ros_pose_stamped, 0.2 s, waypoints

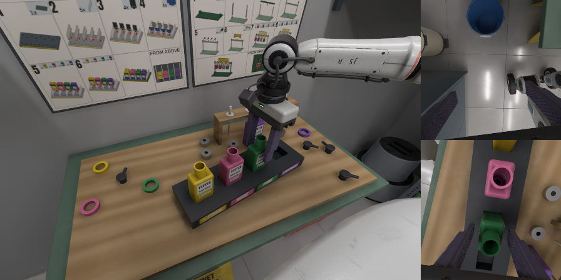R 401 -367 121, 0 0 -100, 100 -1 0, 62. L 250 360 98, 0 0 -100, 0 -100 0, 128. Base. Head -32 42. Camera 141 -44 507, 63 -40 -67, -53 -85 0
right_pose: {position: {x: 0.4008, y: -0.3668, z: 0.1213}, orientation: {x: -0.710, y: -0.705, z: 0.001, w: 0.001}}
right_gripper: {position: 0.0622}
left_pose: {position: {x: 0.2497, y: 0.3597, z: 0.0982}, orientation: {x: 1.000, y: 0.000, z: 0.000, w: 0.000}}
left_gripper: {position: 0.1280}
base: {forward: 0.0000, left: 0.0000, turn_left: 0.000}
head: {pan: -0.559, tilt: 0.729}

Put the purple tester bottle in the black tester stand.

right_pose: {position: {x: 0.4008, y: -0.3668, z: 0.1368}, orientation: {x: -0.710, y: -0.705, z: 0.001, w: 0.001}}
base: {forward: -0.0002, left: 0.0000, turn_left: 0.000}
